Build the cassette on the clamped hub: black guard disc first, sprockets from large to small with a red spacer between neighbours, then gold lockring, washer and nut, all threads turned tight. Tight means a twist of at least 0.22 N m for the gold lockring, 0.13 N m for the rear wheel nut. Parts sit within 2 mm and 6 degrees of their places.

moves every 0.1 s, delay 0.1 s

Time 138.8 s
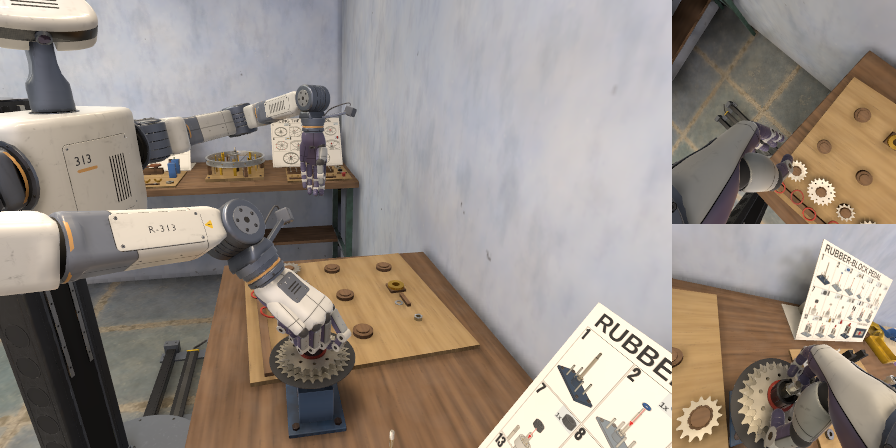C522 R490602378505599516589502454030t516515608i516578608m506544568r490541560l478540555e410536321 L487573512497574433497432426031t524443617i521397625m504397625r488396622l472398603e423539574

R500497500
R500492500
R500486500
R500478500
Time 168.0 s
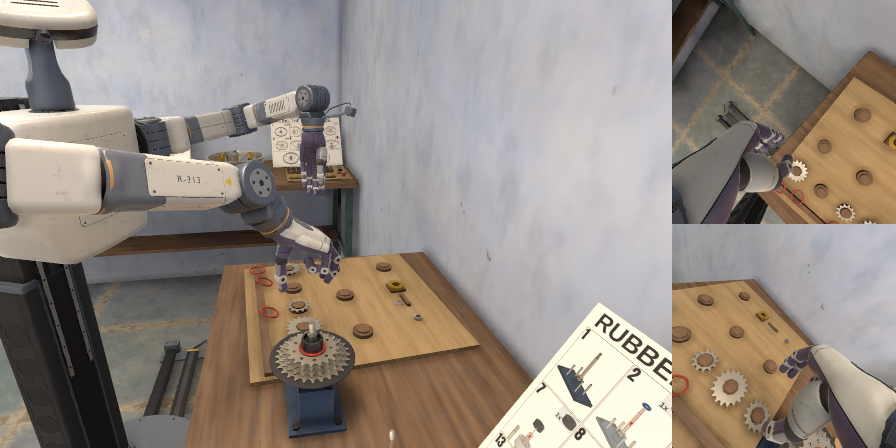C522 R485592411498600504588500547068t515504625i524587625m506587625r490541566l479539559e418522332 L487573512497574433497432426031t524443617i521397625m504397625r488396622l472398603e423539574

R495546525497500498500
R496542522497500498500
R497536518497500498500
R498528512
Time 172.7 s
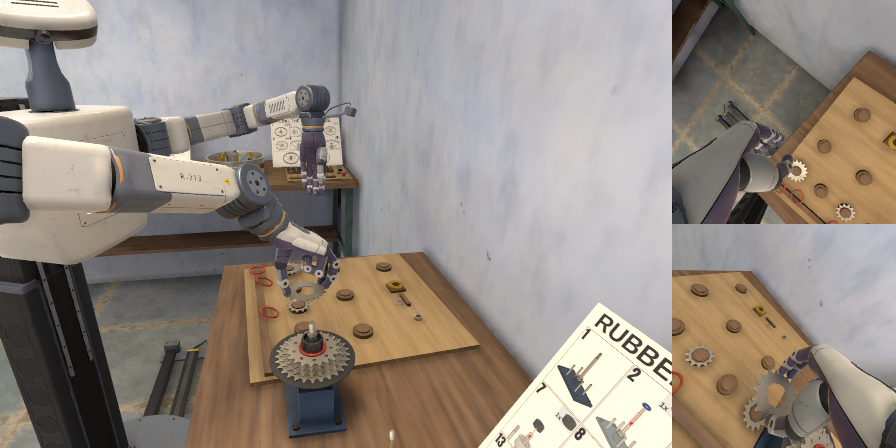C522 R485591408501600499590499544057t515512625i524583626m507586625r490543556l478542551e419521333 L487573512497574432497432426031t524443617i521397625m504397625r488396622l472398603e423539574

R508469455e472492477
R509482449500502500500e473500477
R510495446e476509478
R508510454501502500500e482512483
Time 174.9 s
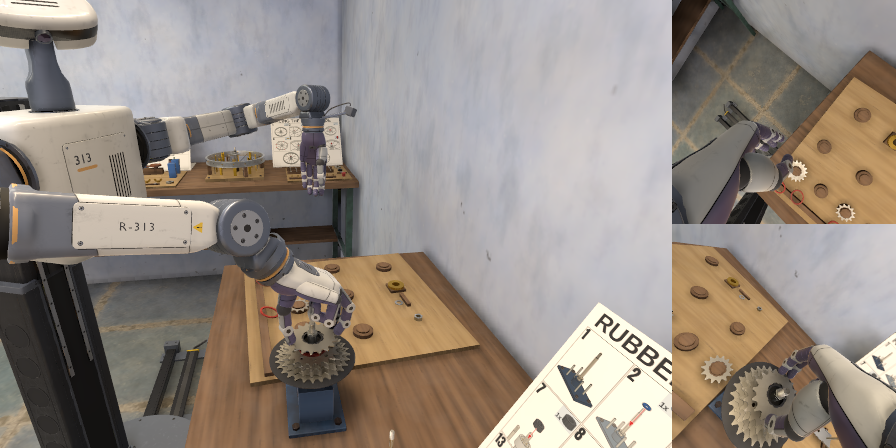C522 R490595377500600501592499539057t515512625i524583626m507586625r490543556l478542551e404526319 L487573512497574433497432426031t524443617i521397625m504397625r488396622l472398603e423539574

hold
R501500500
hold
hold
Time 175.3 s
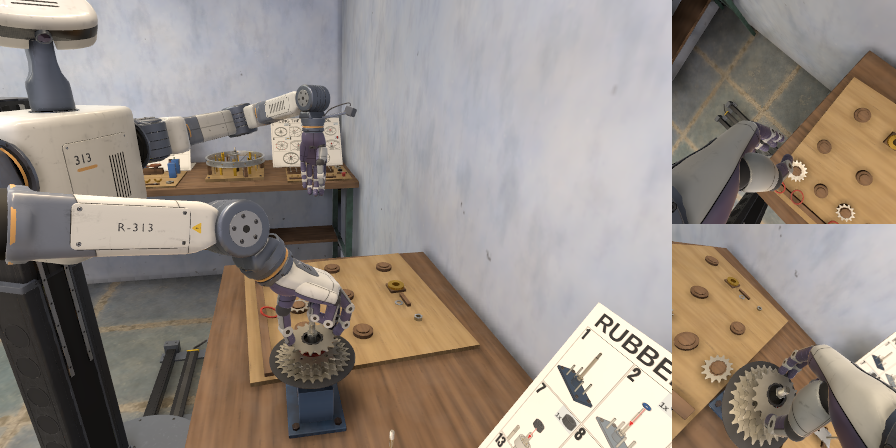C522 R490595377500600501592499539057t515512625i524583626m507586625r490543556l478542551e403526318 L487573512497574433497432426031t524443617i521397625m504397625r488396622l472398603e423539574

hold
R500502500
R500505500
R500507500
R500507500
R500506500
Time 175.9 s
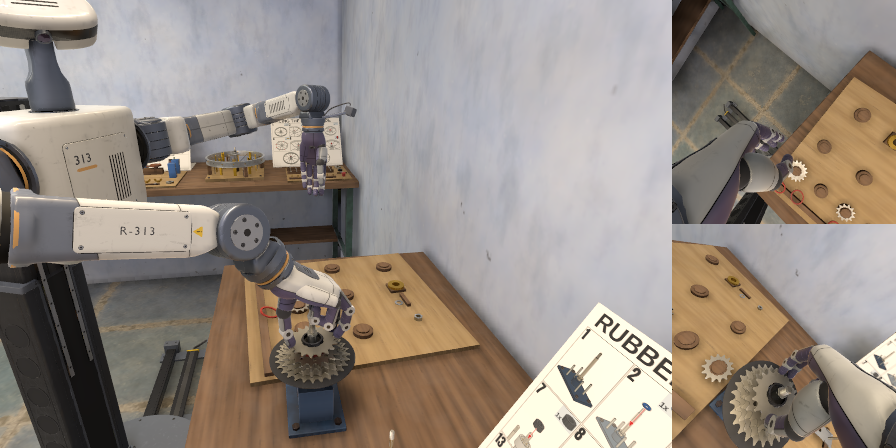C522 R490596377500600501592499539057t515512625i524583626m507586625r490543556l478542551e404527319 L487573512497574433497432426031t524443617i521397625m504397625r488396622l472398603e423539574

R500504500
hold
hold
hold
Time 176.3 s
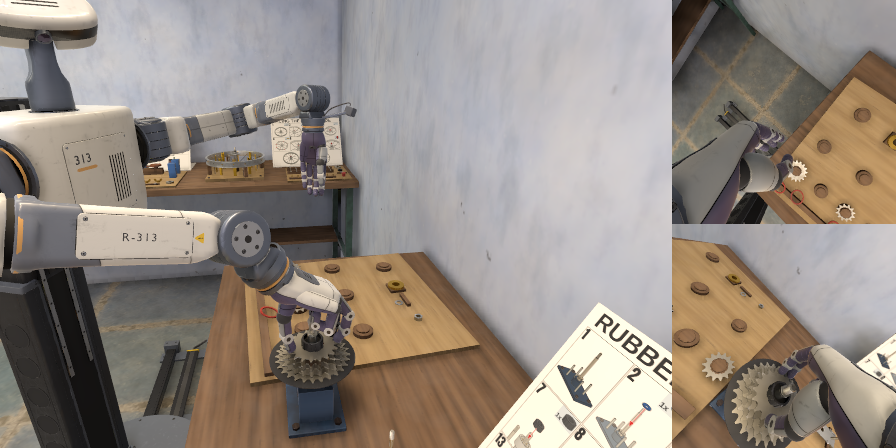C522 R490598377500600501592499539057t515512625i524583626m507586625r490543556l478542551e404528319 L487573512497574433497432426031t524443617i521397625m504397625r488396622l472398603e423539574

R500500500t501513499i499496500m499491499r499500501l500500501
Rt501505500i499500500m499496499r500499502l500500503
Rt500495500i500504500m499501500r500498505l500499505
Rt500492500i500506500m500503500r500498508l501498505
Rt500491500m500504500r500499507l500499503
Rt500494500l500500502
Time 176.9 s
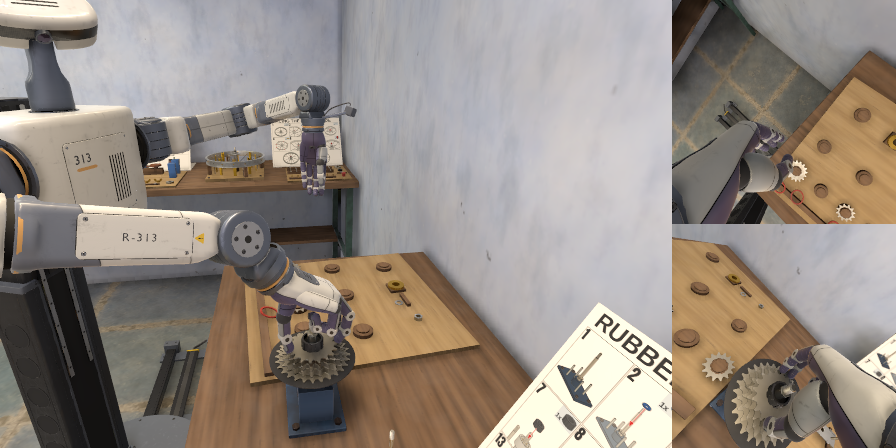C522 R490598377500600501592499539065t515508625i523588626m506588625r490540562l478540556e404528319 L487573512497574433497432426031t524443617i521397625m504397625r488396622l472398603e423539574

Rt500498500m500501500r500500502l500500502
hold
Rr500500501
R500499500l500499501
R500495500
R500489500e499492501
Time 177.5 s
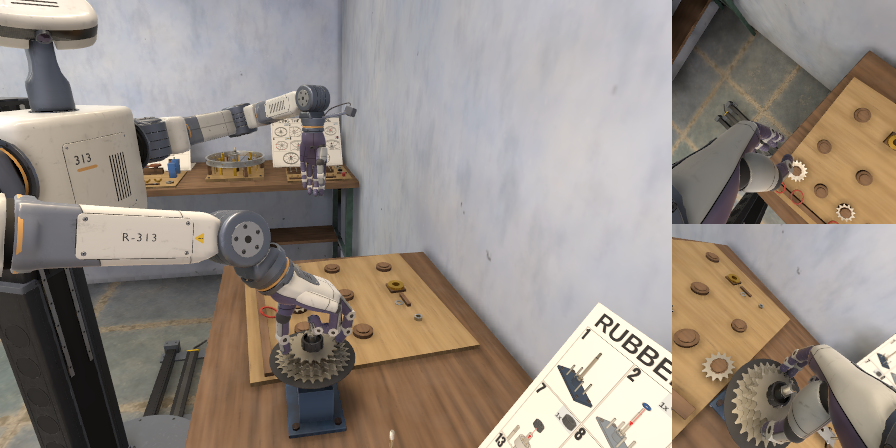C522 R490598377500600501592499539071t515504625i523589626m506590625r490540566l478540558e404528319 L487573512497574433497432426031t524443617i521397625m504397625r488396622l472398603e423539574

R499481500l501500501
R499473501
R500468500
R500468500
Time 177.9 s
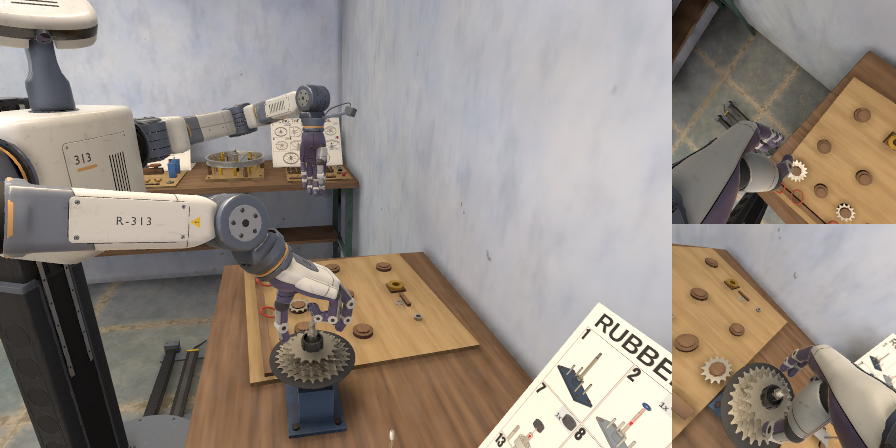C522 R490591377500600501592499539071t515504625i523589626m506590625r490540566l479539559e403525319 L487573512497574433497432426031t524443617i521397625m504397625r488396622l472398603e423539574

R500476500
R500488500
hold
hold
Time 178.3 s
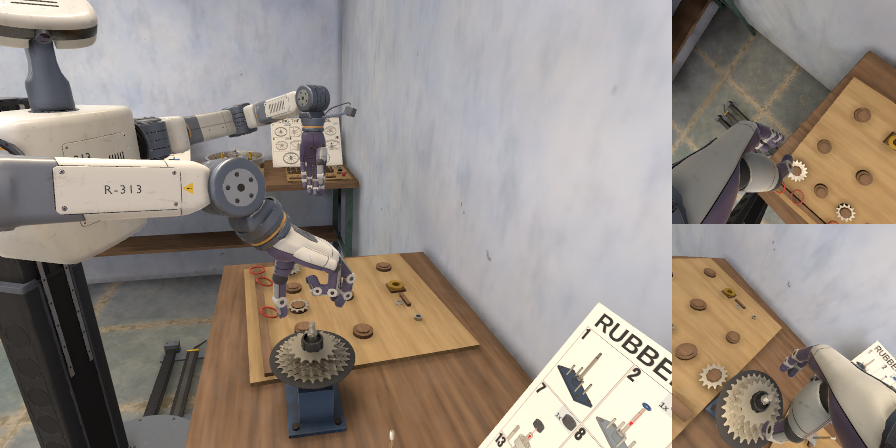C522 R490582377500600501592499539071t515504625i523589626m506590625r490540566l479539560e401522318 L487573512497574433497432426031t524443617i521397625m504397625r488396622l472398603e423539574

hold
Ri500501500m500499500
Rt500496500i498505500m499487497
Rt500491500i495511500m499466481
Rt500486499i493513499m500459463
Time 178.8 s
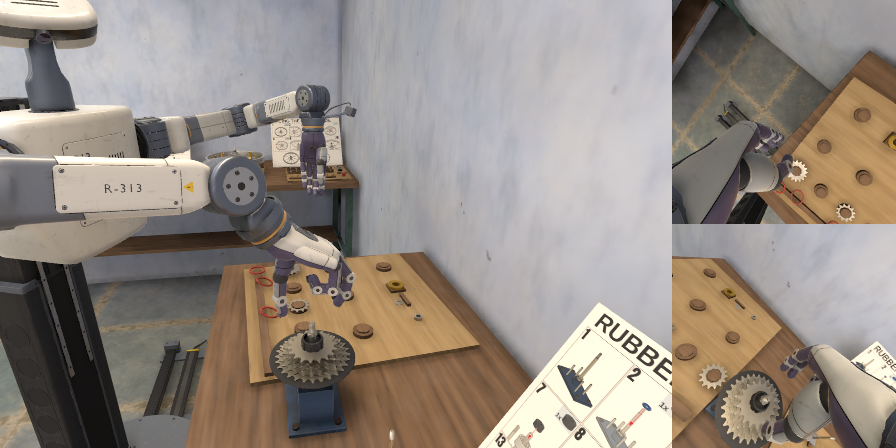C522 R490582377500600501592499539070t515502625i522592626m506582624r490540566l479539560e401522318 L487573512497574433497432426031t524443617i521397625m504397625r488396622l472398603e423539574

Rt500488498i494511498m501468458
Rm501486470
hold
Rm500499494
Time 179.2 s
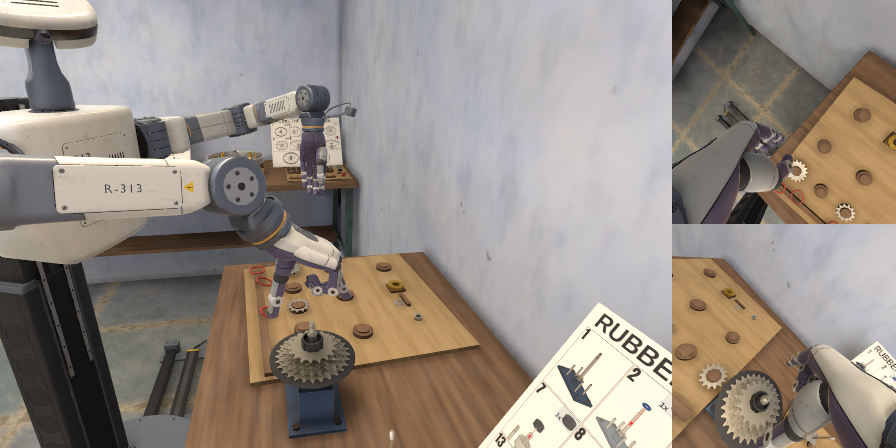C522 R490582377500600501592499539071t515489623i516605624m506544580r490540566l479539560e401522318 L487573512497574433497432426031t524443617i521397625m504397625r488396622l472398603e423539574

Rm500500496
hold
hold
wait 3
R499500501501499501500t500502501i499499500
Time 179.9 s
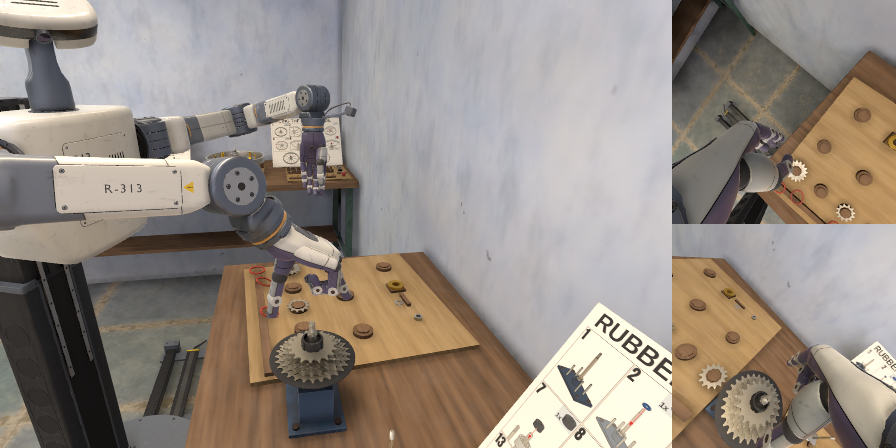C522 R490582377500600501592499539071t515488623i516606624m506543575r490540566l479539560e401522318 L487573512497574433497432426031t524443617i521397625m504397625r488396622l472398603e423539574

R497500508502495504500t500515501i499489501
R494500517502489506500t500517499i499488502e509500506
R489501529503485508500i500488500e513499509
R484502538503485509500t500508493i500489491
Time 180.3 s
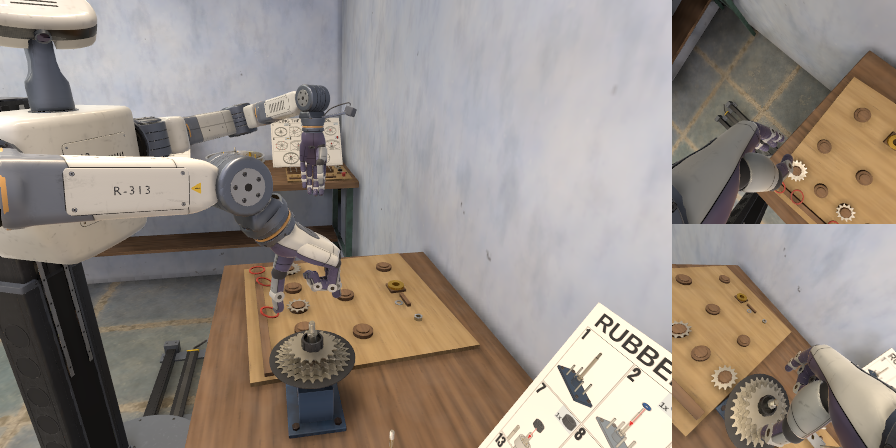C522 R488582382495600503588503548051t515503624i515594626m506543575r490540566l479539560e403522319 L487573512497574433497433426031t524443617i521397625m504397625r488396622l472398603e423539574

R481506545504485509500t501510487i500490488
R479512549504485509500t501510485i501489483
R479519548504485509500t500504491i500497492
R480524547503484509500t500503495i501496494e525512520
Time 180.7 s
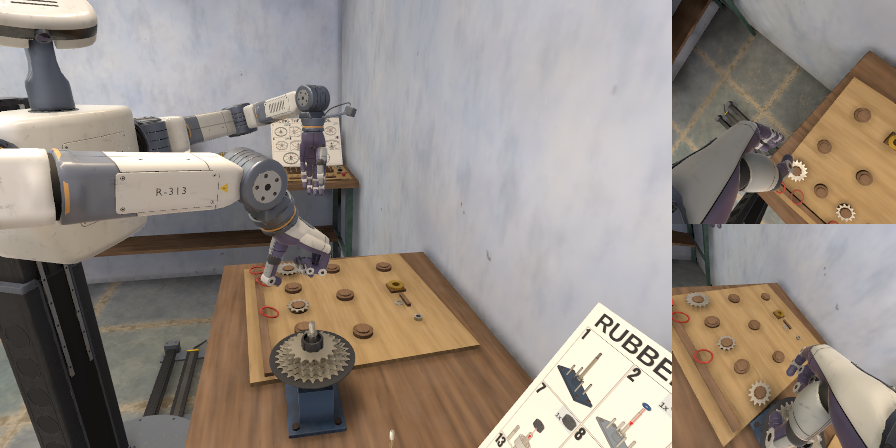C522 R480585400482598506575510565032t516515610i515580611m506543575r490540566l479539560e411524324 L487573512497574433497433426031t524443617i521397625m504397625r488396622l472398603e423539574

R481529544503485508500t500502499i500499501m500500499
R482533544504485509500t500501500i500499500
R483537541504485509500t500504499i500497499r500500499l500500499
R484538539504485509500t500507498i501493497m500500497r500500497l500500497
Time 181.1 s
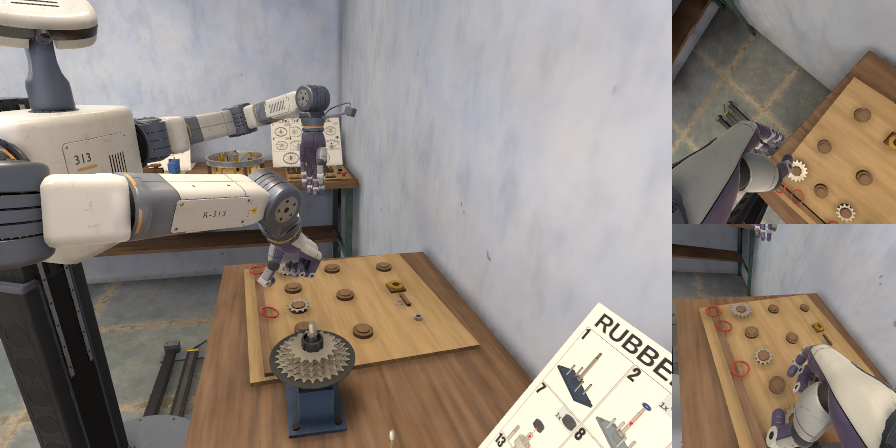C522 R473597418469595505558515580030t516516608i516578610m506544574r490540566l479539560e421530333 L487573512497574433497433426031t524443617i521397625m504397625r488396622l472398603e423539574

R484540538504485508500t501510498i502490497e523532530
R485540537504485508500t500497500i500502500m500500501r500500501l500499501e521534533
R487538532504485508500i499505500l500500502e518533533
R489534526503486508500e512533529
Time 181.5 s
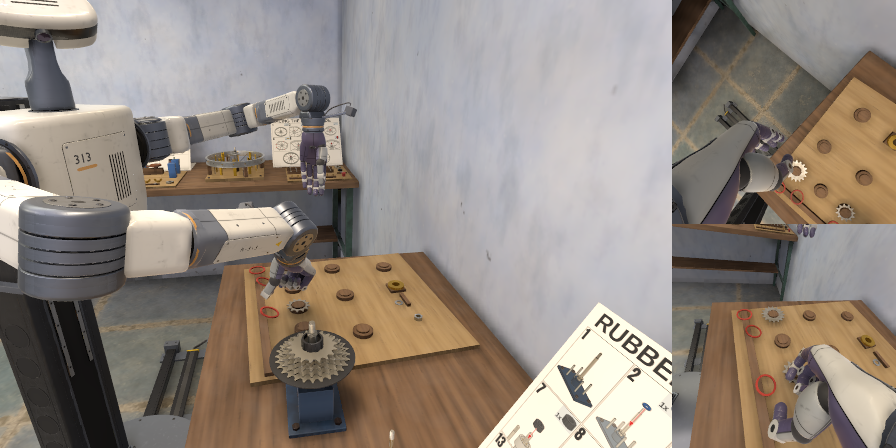C522 R466612433457590502537516591022t516521607i517573607m506543573r490540565l479539558e431544345 L488572512497574433497433426031t524443617i521397625m504397625r488396622l472398603e423539574

R493528518502491505500l500500501e507526521
R495520512i500501500e503516512
R498512505e501506505
R498505502
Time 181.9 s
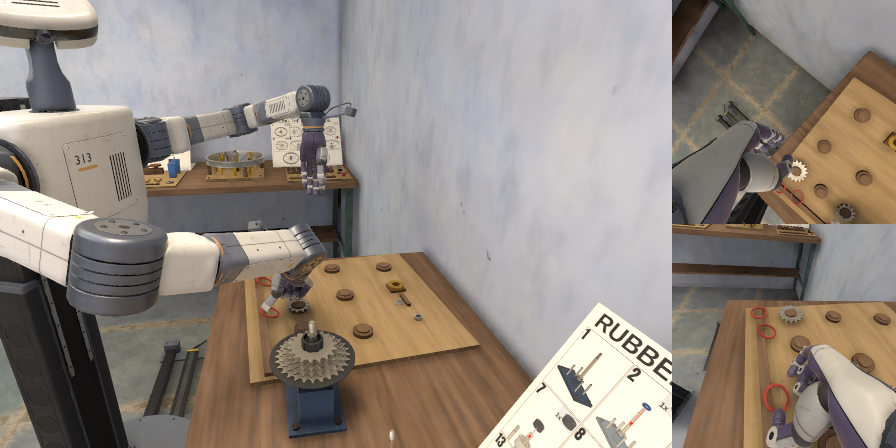C522 R463622440451587499526515595029t516516607i516577607m506544574r490540566l478539560e435554354 L488573512497574433497432426031t524443617i521397625m504397625r488396622l472398603e423539574

hold
hold
hold
R498505499
R496511498
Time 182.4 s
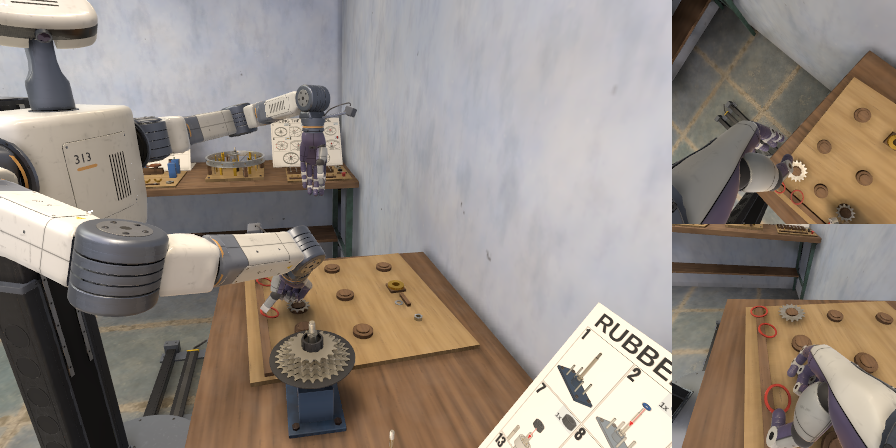C522 R463623440452588499527515595029t516516607i516577607m506544574r490540566l478539560e435555354 L487573512497574433497432426031t524443617i521397625m504397625r488396622l472398603e423539574

R495515498
R496513498
R497510499
R498506499
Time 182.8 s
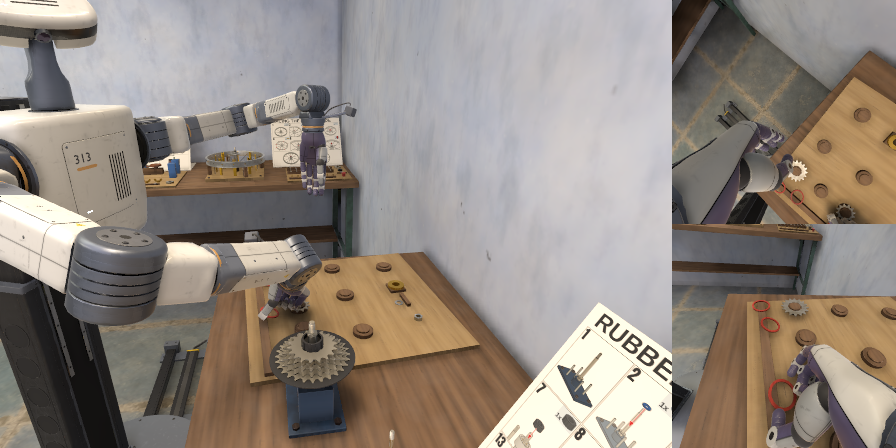C522 R462628439452588499527515595029t516516607i516577607m506544574r490540566l478539560e434557354 L487573512497574433497432426031t524443617i521397625m504397625r488396622l472398603e423539574

R498505500
hold
hold
hold
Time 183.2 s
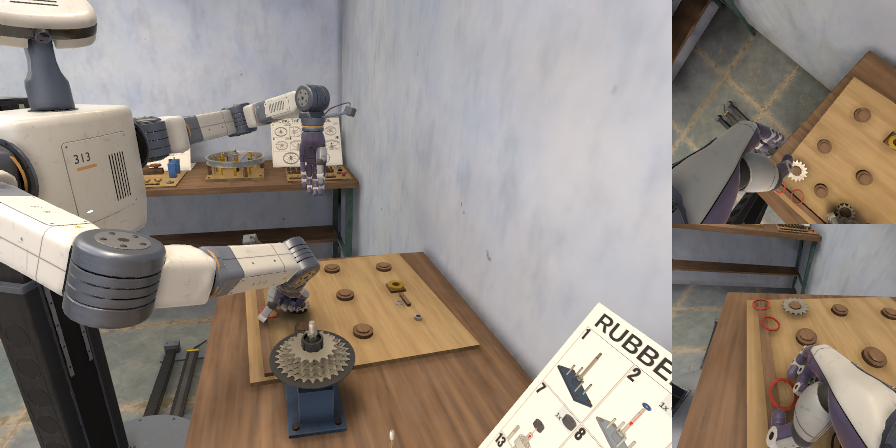C522 R462628439453588500527514595029t516516607i516577607m506544574r490540566l478539560e434558353 L487573512497574433497432426031t524443617i521397625m504397625r488396622l472398603e423539574

Rt501505499i500495500
hold
hold
Rt500501500i500499500
Rt500502500i500498500m500500497r500501498l501501498
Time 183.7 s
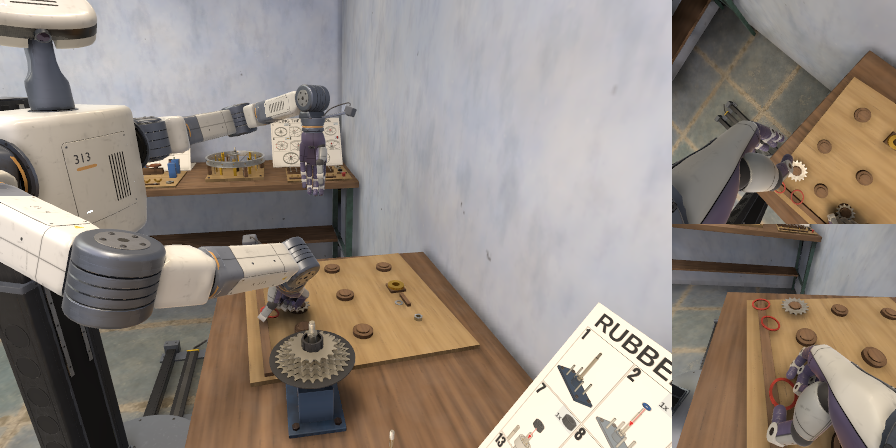C522 R462628439453588500527514595023t516521606i517573607m506544574r490540566l478539560e434558353 L487573512497574433497432426031t524443617i521397625m504397625r488396622l472398603e423539574

Rr500500497l501500497
Ri500498499m500500497l501500497
R498504499t500503499i500497499m500500497r500500497l500500498
R498503499499500502500t500500501i500501500m500500503r500500503l500500502
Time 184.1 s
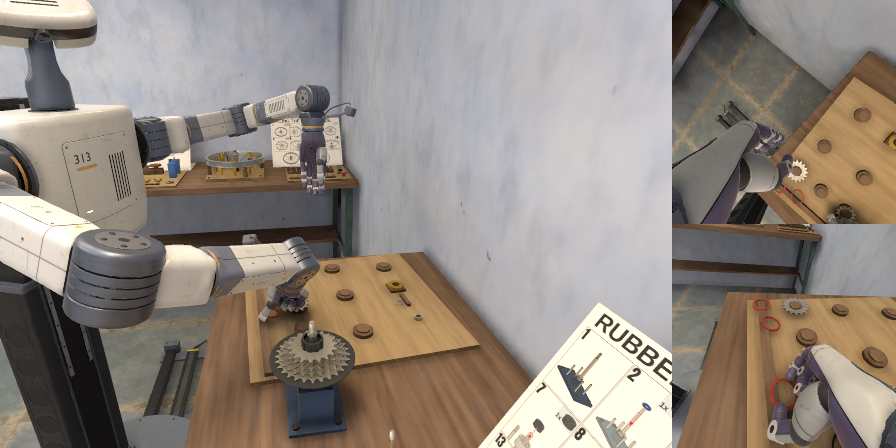C522 R461629439453588500527515595020t516523606i517571607m506544571r490540563l479539557e434558353 L487573512497574433497432426031t524443617i521397625m504397625r488396622l472398603e423539574

Ri500501501r500501504l500500502
R499500499t501498501r500501505
R500498499r500501503l500500502
R500493500r500501503l500500501
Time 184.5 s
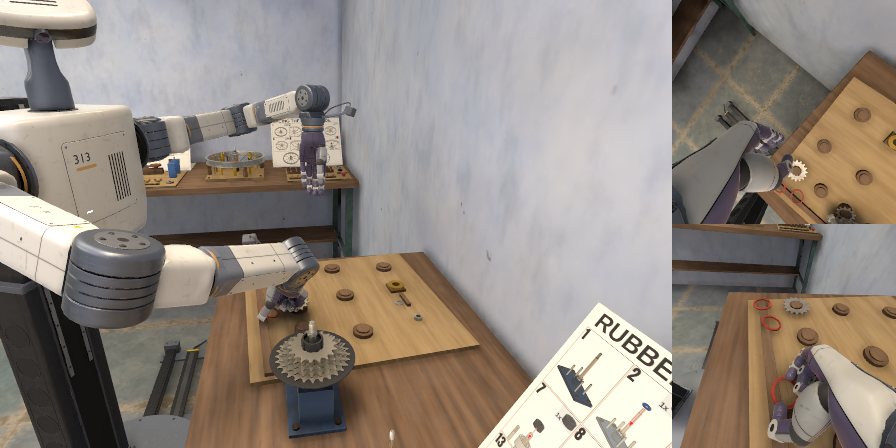C522 R461628439452588499527515595020t517523606i517571608m506544574r490540566l479539558e434558353 L487573512497574433497433426031t524443617i521397625m504397625r488396622l472398603e423539574

R500485501
R500484500r499500500e502489499
R500490500r500500499
hold
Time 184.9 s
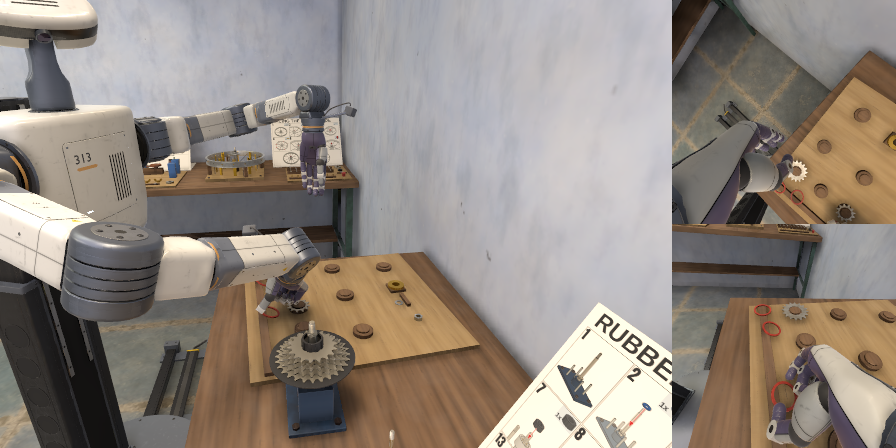C522 R461623439451587499527516595020t517522607i517571608m506544574r490541568l479539559e434555353 L487573512497574433497432426031t524443617i521397625m504397625r488396622l472398603e423539574

Rr500500499
hold
R500501500501499500500t499496500i499506500
R500501500503493498500t499494500
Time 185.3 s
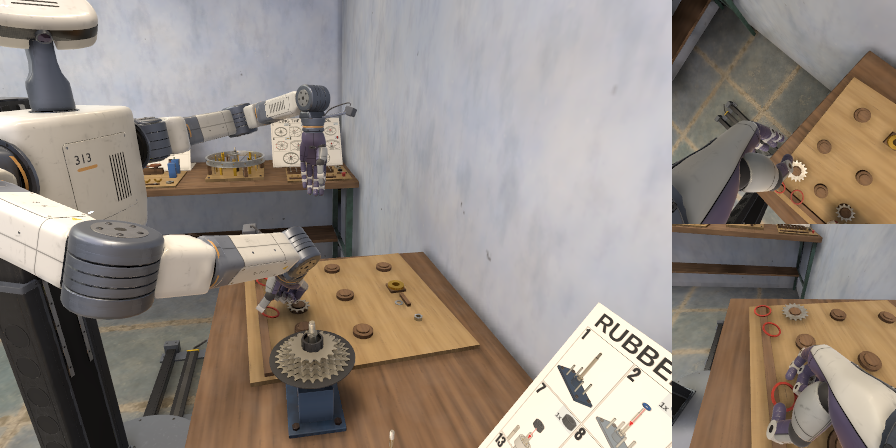C522 R461623439451587499527516595021t517522607i517571608m506544574r490541567l479539559e435554353 L488573512497574433497432426031t524443617i521397625m504397625r488396622l472398603e423539574

R501502500504486495500
R501502501505482493500
R501503501506481493500
R501502501506481493500e502506508
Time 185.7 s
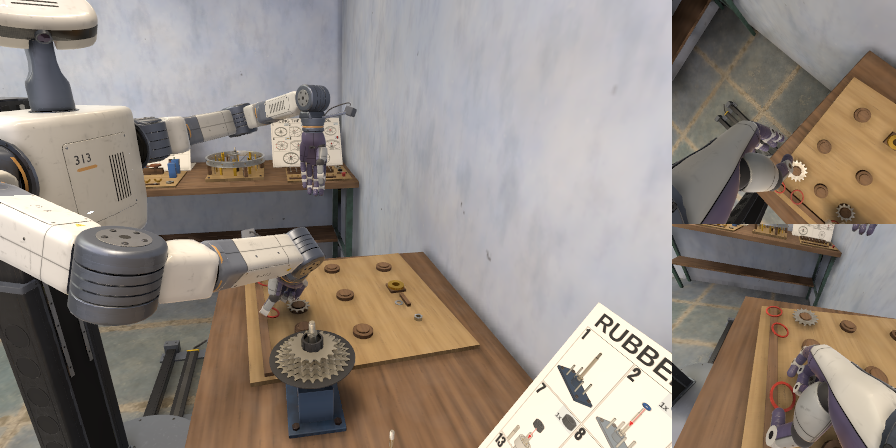C522 R462624439458591496509509599029t516517607i516577608m506544574r490540567l479539559e435557354 L487573512497574433497433426031t524443617i521397625m504397625r488396622l472398603e423539574

R501502500506481493500
R501502501506481493500
R500503501505482494500
R500508500503488496500
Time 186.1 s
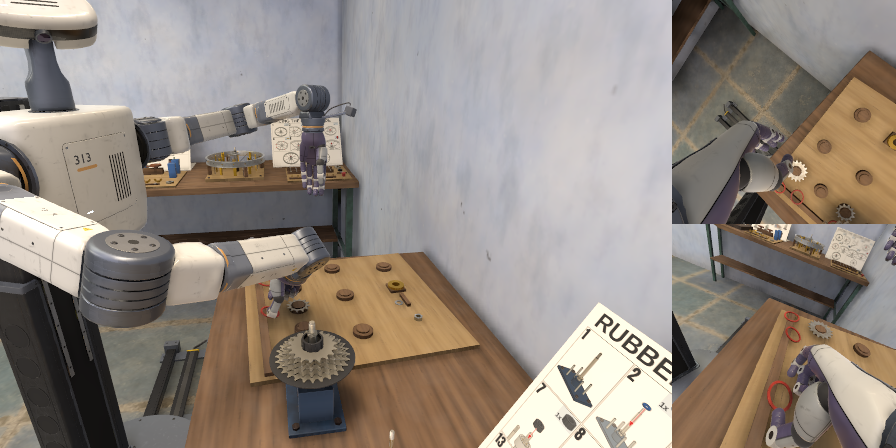C522 R462625439469595494483501599029t516516607i516577608m506544574r490540567l479539559e435560357 L487573512497574433497433426031t524443617i521397625m504397625r488396622l472398603e423539574

R500512500
R500513500
R500510500
R500506500500500500500
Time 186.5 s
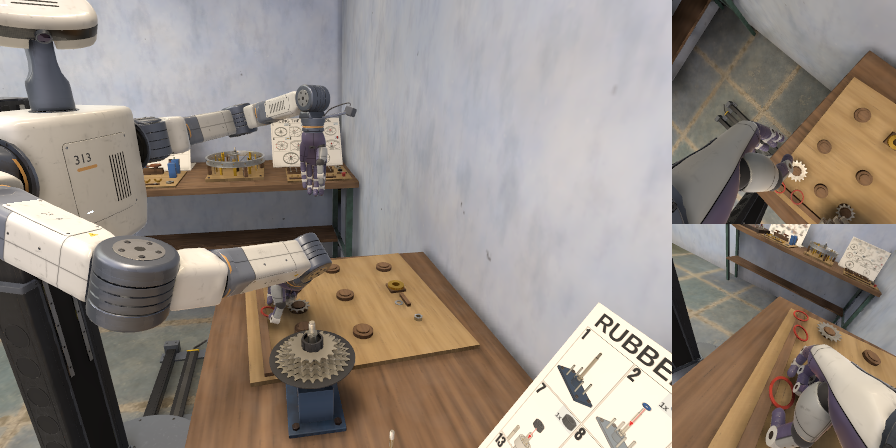C522 R463629439471596493476500597029t516516607i516577608m506544574r490540567l479539559e436563359 L487573512497574433497433426031t524443617i521397625m504397625r488396622l472398603e423539574

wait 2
R500500500
hold
Rt500505500i500495500
hold
Ri501495500
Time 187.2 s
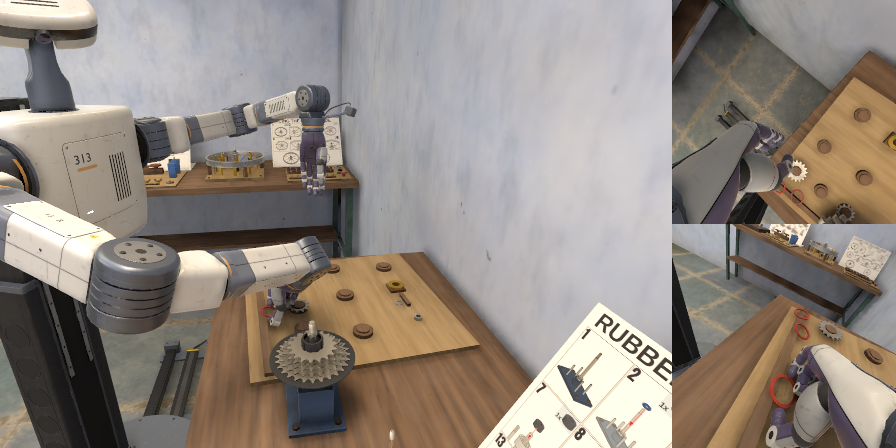C522 R462630439471596493476500597028t516517607i516576608m506544574r490540567l479539559e435564360 L487573512497574433497432426031t524443617i521397625m504397625r488396622l472398603e423539574

Rt500500499i500499500
Rt500502499i500497499m500500498r500500497l500500498
Rm500500497
Rm500500497r500500497l501500497
